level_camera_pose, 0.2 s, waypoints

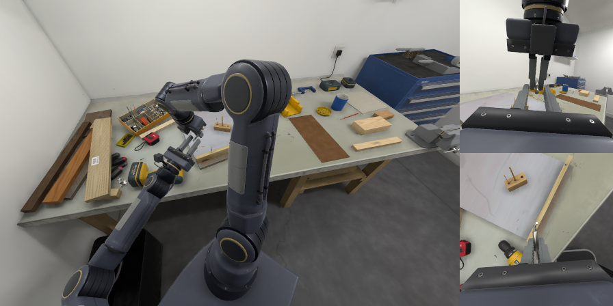R -127 477 525, 21 93 32, 84 0 -55, 9. L -146 487 497, 53 -26 81, 84 0 -54, 30. Camera 707, 0 75 66, 100 0 0
R468619381521593532584500445009 L464622374553474581584500446030

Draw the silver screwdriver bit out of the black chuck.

R468619381520593532584500446000 L464622374553475581583500445030
